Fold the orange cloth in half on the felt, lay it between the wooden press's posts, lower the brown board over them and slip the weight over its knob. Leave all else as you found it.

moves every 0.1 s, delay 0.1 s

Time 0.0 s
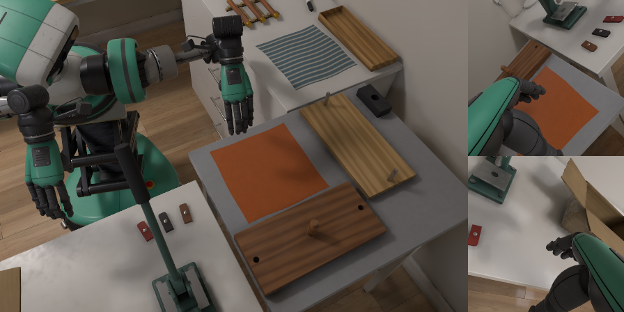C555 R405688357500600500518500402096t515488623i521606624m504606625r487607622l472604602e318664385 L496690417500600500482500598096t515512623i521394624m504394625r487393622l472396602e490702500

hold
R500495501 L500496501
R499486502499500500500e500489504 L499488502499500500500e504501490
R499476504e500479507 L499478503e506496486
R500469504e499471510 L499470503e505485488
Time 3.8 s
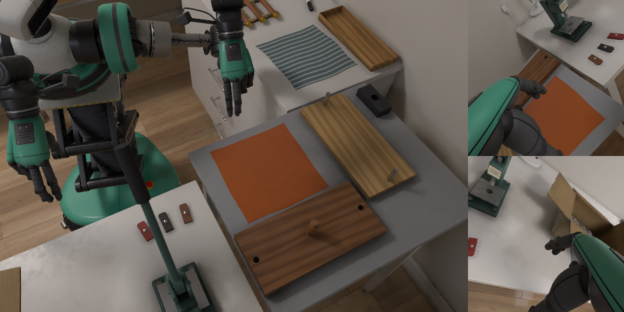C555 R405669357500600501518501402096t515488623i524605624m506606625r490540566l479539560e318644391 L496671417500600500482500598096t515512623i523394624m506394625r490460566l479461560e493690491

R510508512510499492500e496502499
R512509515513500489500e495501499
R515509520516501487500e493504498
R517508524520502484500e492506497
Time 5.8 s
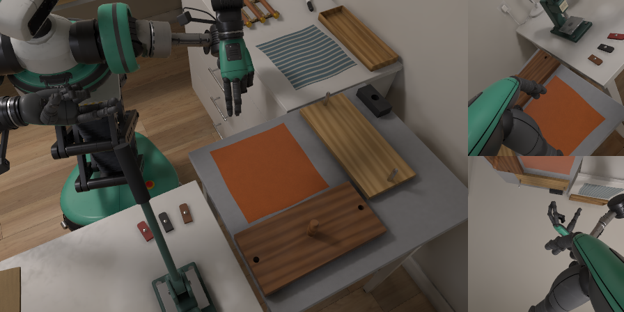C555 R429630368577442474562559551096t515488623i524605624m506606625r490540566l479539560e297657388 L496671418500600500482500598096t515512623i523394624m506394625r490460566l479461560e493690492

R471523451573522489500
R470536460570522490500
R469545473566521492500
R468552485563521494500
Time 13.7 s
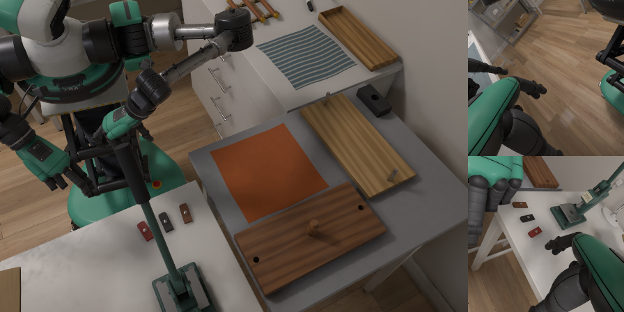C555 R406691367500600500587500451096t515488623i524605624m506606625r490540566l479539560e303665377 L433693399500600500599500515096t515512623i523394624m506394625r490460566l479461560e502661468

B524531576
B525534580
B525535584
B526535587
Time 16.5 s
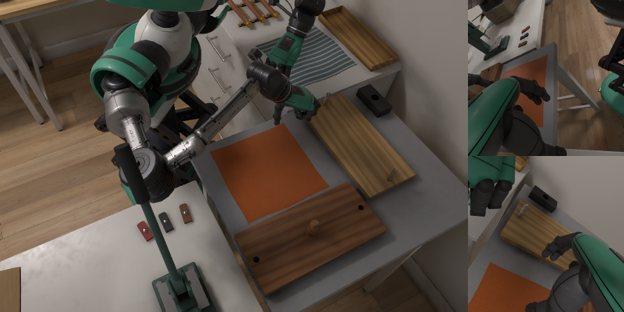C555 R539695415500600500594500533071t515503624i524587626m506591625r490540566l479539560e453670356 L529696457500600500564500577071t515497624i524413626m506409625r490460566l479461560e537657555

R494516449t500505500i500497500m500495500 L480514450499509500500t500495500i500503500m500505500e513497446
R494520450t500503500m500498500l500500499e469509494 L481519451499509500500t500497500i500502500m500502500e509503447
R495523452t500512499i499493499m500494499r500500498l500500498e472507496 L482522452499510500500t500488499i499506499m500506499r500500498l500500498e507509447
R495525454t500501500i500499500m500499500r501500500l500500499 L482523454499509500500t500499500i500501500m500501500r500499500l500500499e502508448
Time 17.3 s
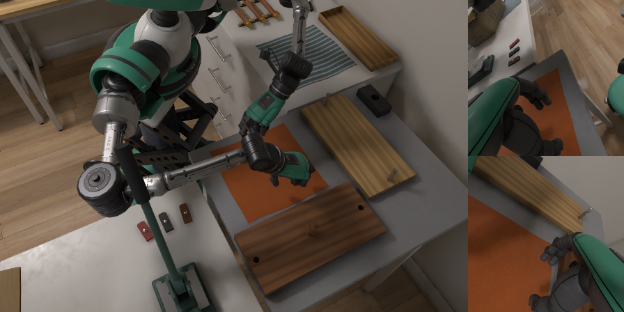C555 R535713377501600500595499532054t515513624i524581625m506582625r490540566l479539559e431677351 L515712420499600500581501559053t515487624i524419625m506418625r490460566l479461560e543660514

R499521496500500500500 L499522497
R500512500 L500512500
hold
L500503501
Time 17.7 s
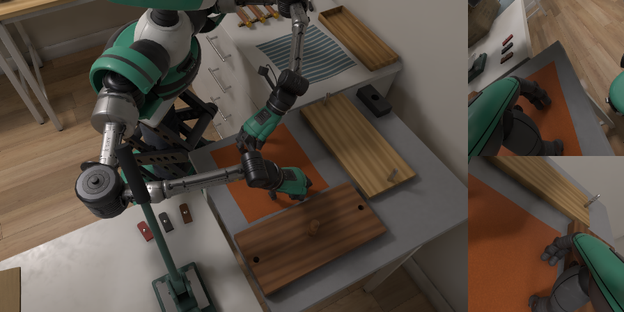C555 R535721374501600500595499532055t515512624i524581625m506581625r490540566l478539560e430679352 L514720416499600499582501557054t515488624i524419625m506418625r490460566l478461560e543665510

Lm501500500
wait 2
R500503501t500501500
R500504500
hold
Lt501499500
Lt501499501m500500501
Li501500500
Rt500503500i500497500m500498500 Lt501496500i501503500m500503500
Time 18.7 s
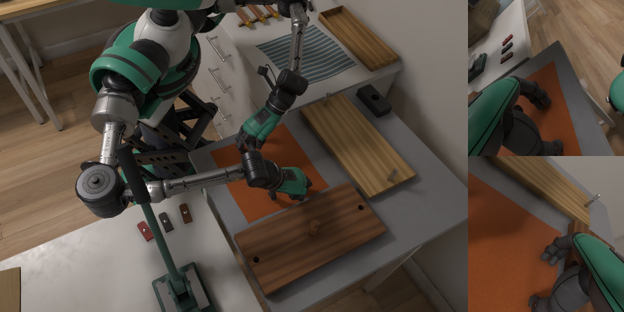C555 R535721374501600500595499532055t515512624i524582625m506581625r490540566l478539560e430679352 L514720416499600499582501557054t515488624i523419625m506419625r490460566l478461560e543665510

Rt500509500i500492500m500492500 Lt500491500i500508500m500508500
R500503501t500512500i500488500m500489500 Lt500488500i500512500m500512500
Rt500504500i500488500m500489500 Lt501500500i500512500m500512500
R501503500t500499500i500487500m500489500 Li500512500m500513500
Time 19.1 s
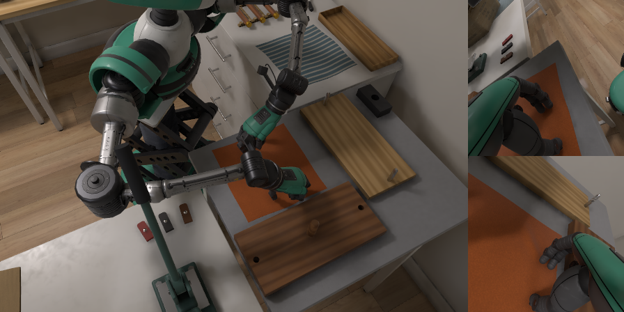C555 R534721374501600500595499532043t515515624i524573626m506572625r490540566l478539560e430679352 L514720417500600499582501557042t514485625i524428625m506427626r490460566l478461560e543664510

Rt501501500i500496500m500498500 Lt501491499i499502500m500503499
Rt501517498i499493498m500496498r500500498l501500499 Lt502475495i498507497m500507496r500500498l501500498
Rt502533492i498487495m500491495r500500497l501500497 Lt503461489i498514494m499513493r500500497
Rt503541487i498483494m500485494 Lt504463487i498517494m499514494r500500497l501500497
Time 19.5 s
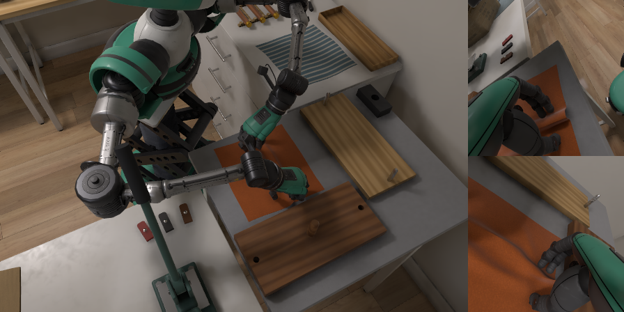C555 R535721374501600500595499532031t515519624i524564625m506565624r490540565l479539559e430679352 L514720417499600499582501557021t515473623i523437624m506437623r490460565l479461559e543665510

Rt503531488i498486495m499487495r500500497l501500497 Lt503478491i499512496m499511496r500500497
Rt502515494i499490498m499491498r500500497 Li499511497m500508498r500500497l501500497
Rt502516493i498489497m499491497l500500498 Lt503483493i498512497m500508498r500500497
Rt501518492i498487496m500490497r500500497l500500498 Lt503482492i498513496m500509497r500500497l500500498
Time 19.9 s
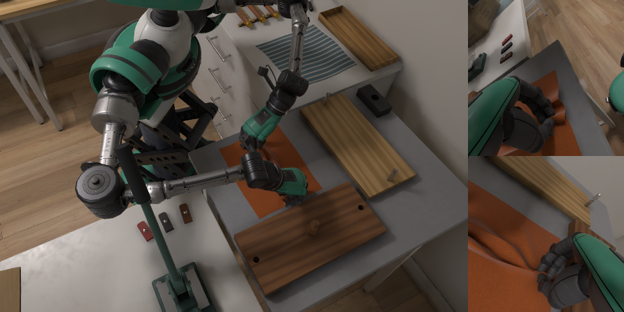C555 R535722374501600500595499532000t517542619i523556623m505554621r490540562l479539556e430679352 L514721416499600499582501557000t516458619i523443623m506445621r490460561l479461555e543665510

Rt501517493i498487496m500492498l500500498 Lt502482493i498513496m500509497r500499497l500500498
Rt500513496i499489497m500494499r500501497l500501498 Lt502486495i499512497m500507498l500500498
Rt500509498i499491498m500496500l500501498 Lt501492498i499509498m499505499r500499498l500499498
Rt499508497r500501498l500501498 Li499509498m499505499r500499498
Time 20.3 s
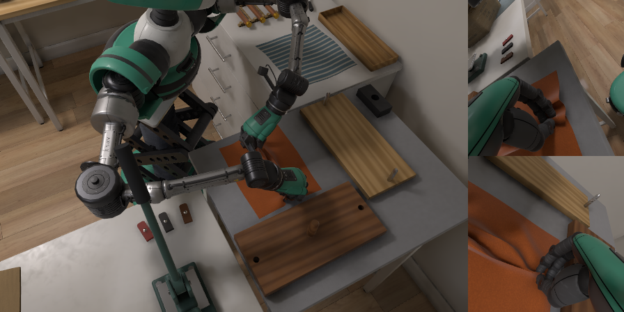C555 R535721374501600500595499532000t518542621i523556624m505552622r490540559l479540553e430679352 L514720416499600499582501557000t516458621i523445624m507447622r490459558l479461553e543665510

Rt499510497i498490497m500495498r500501498 L501502501t501490497i498509498m499506499
R500502501i498489497m500494498l500501499 L501501501i498509497m500506498r499499499l500499499
Rr500501499 Lt501488496i498509497m500506498r499499499
R499499500t500512496r499502499 L501499500m500507497l500499499
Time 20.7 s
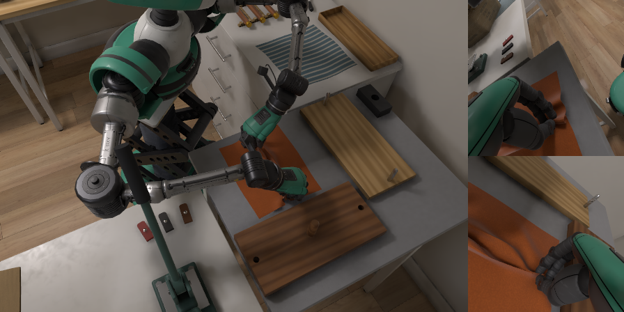C555 R535721374501600500595499532000t517541622i523555625m505551623r490541556l478541551e430679352 L513720416499600499582501557000t516459622i523447625m506448623r490458556l478459551e543665510

R497491500t500513495i498489496m500494497 L500490499t502487495i498510497r500499499
R496482500 L499482498
R496477501t500514495 L498477497m499507497e497486498
R496480501m500494497 L498480498t501486495i498509496
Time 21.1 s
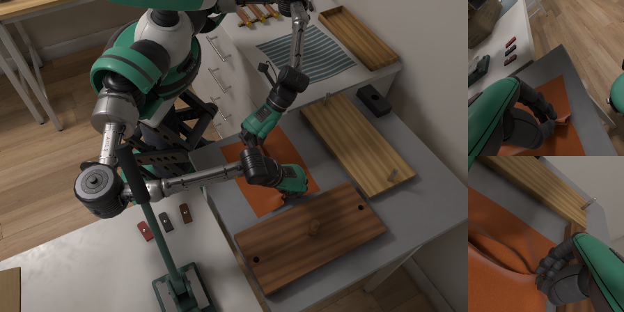C555 R534717374501600500595499532000t518540622i523554626m505551623r490543556l478541551e429678351 L513716416499600499582501557000t516459622i523448625m507449624r490457556l478458551e543663510

R498488500i498488495 L499488499m499507497
Rm500493497 Lt502485494i498509496
Lm499508496
L500500500i498509497
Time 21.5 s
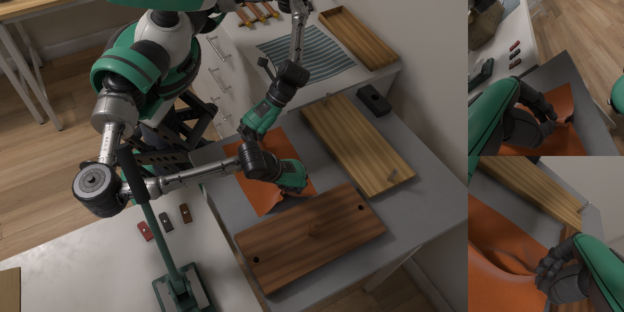C555 R533712374501600500595499532000t518540623i524554626m506551624r490543556l478541551e429677351 L513711415499600499582501557000t515459623i524449625m506449624r490457556l478458551e542660509

Rt499515494
Rm499493496 Lt501487495
R500499500 L499499500
R496492498 L495493498
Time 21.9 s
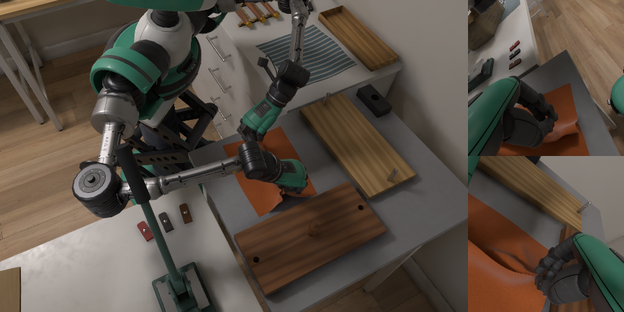C555 R533713374501600500595499532000t518540623i524554626m506550624r490543556l478541551e429677351 L513711415499600499582501557000t516455622i524450625m506453623r490457556l478458551e542660509

R490483496 L490484495i497509496
R483474492500499500500 L483474492500499500500t501488495
R480469491 L480469490
R486478493 L485477493t501489496i497508497m500505498
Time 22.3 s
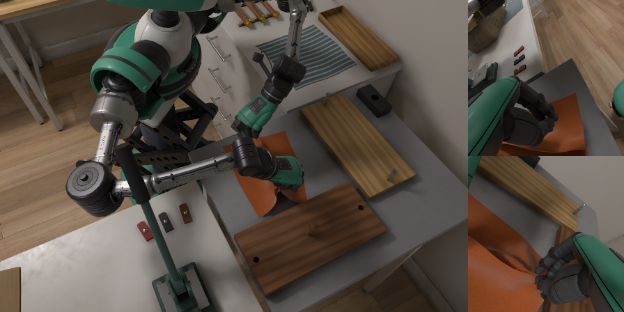C555 R529705372501600500594499533000t518541623i524554626m505549623r490543556l478541551e426676351 L508704413499600499582501558000t516455622i524450625m506453623r490457556l478458551e541658507

R495490498 Lt500498499i498504499m500501500r500499498l500499499
L500499500t499504501i499501500m500498502r500499499
Lr500500502l501500501
R500500500 Lr500501504l501502503
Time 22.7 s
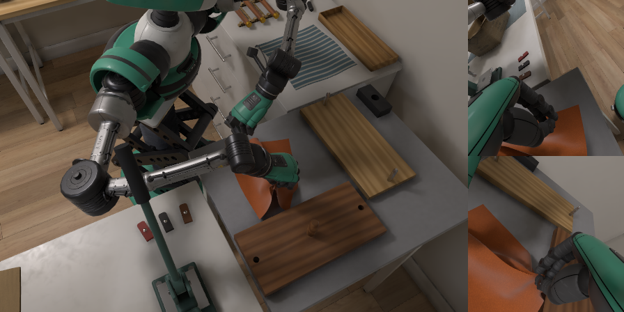C555 R527701371501600501594499533000t518541623i524554626m505549623r490543556l478541551e424675352 L506700412499600499581501558000t516458623i524449626m506452624r490457555l478457550e540655505

Lr500501504l501502504
Lr500501503
hold
Ll500500501
L499502499m500498500r500500501
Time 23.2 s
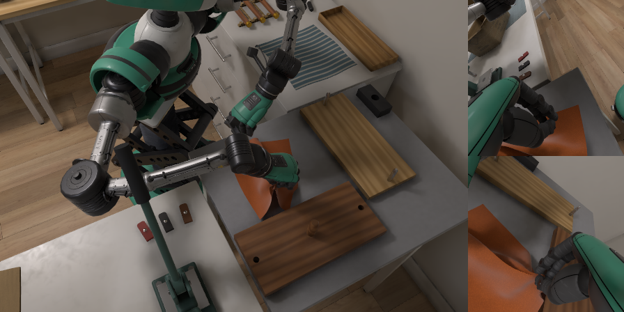C555 R526701371501600501594499533000t518541623i524554626m505549623r490543556l478541551e424675352 L506700412499600499581501558000t516458623i524450626m506452625r490458560l479460554e540655505

L497511497t499504501i500497500m500495501r500500502l500500502
L494521495t499508501i500493500m500490501l501502503
L493530493500499500500t499509501i502489501m500489501r500500502l501501503
L493533493i500492500r500500502l501501503e500511492
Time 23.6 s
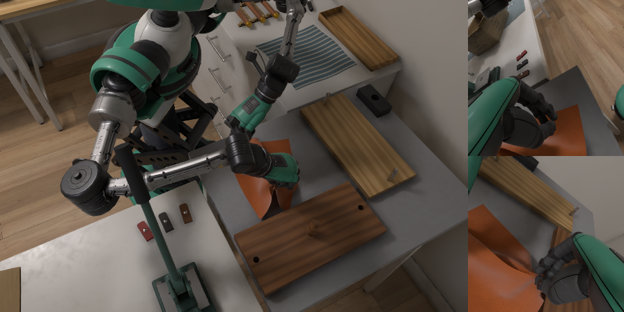C555 R526701371501600501594499533000t518541623i524554626m505549623r490543556l478541551e424675352 L505704411499600499581501558000t515462623i524447625m506447625r490458561l478460556e540657504

L495530495l500500502e500509494
L496525498t501500501m501499500r500500502
L497520498l500500501
R500499501 L496515497
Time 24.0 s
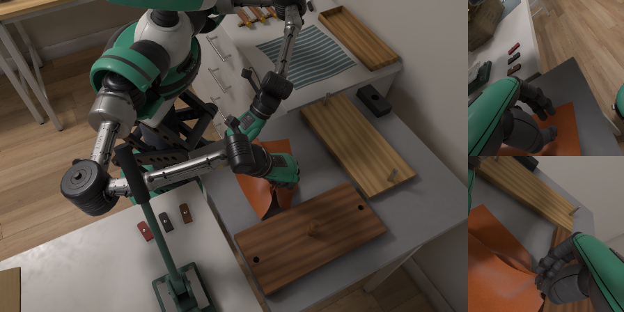C555 R526701371501600501594499533000t518541623i524554626m505549623r490543556l478541551e424675352 L503716408499600500581501559014t514468624i524439625m506439626r490458564l479461559e540661501

L493507495r500501501
L489502493
L486501491t500499499
L485501491t500498499r500501501
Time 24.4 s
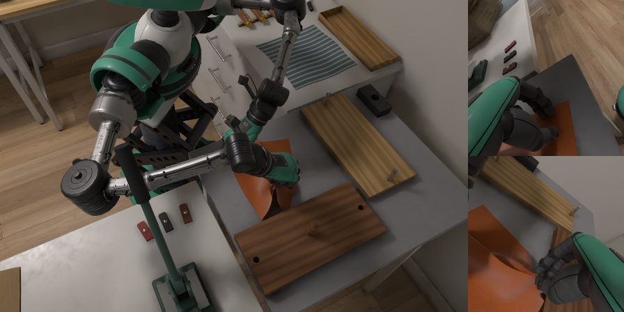C555 R526701371501600501594499533000t518541623i524554626m505549623r490543556l478541551e424675352 L500720407499600500581501559015t515469625i524439625m507439625r490459565l479461559e539663499

L485501491t500497499
L486501491t500497499e494495490
L486501491t500497499e494496490
L487498492t500497499
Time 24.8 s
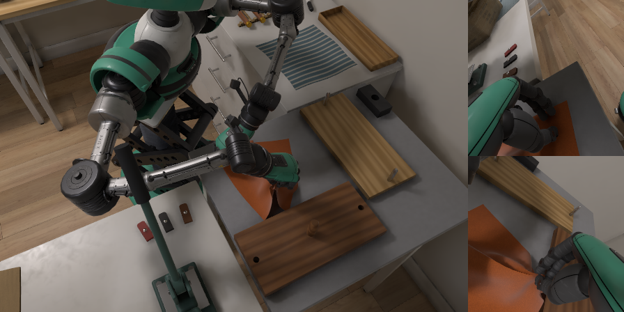C555 R526701371501600501594499533000t518541623i524554626m505549623r490543556l478541551e424675352 L495720403499600500581501559014t515469624i524440625m507439625r490460566l479461560e537663495

L490492494
L494485496t500500501
L497481499t500501501
L499481500
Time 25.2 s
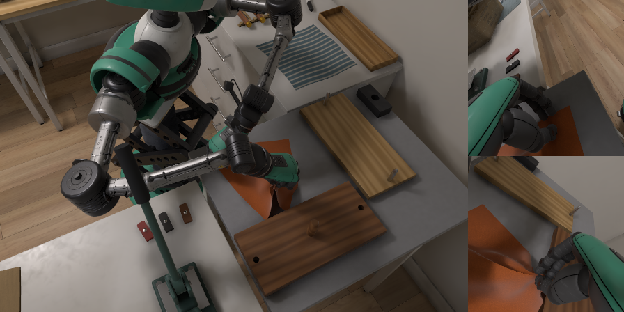C555 R526701371501600501594499533000t518541623i524554626m505549623r490543556l478541551e424675352 L491718400499600500581501559012t515466624i524439625m507439625r490460566l479461560e535661492

L500488500
hold
hold
L508500504500502500500t500501500i500499500
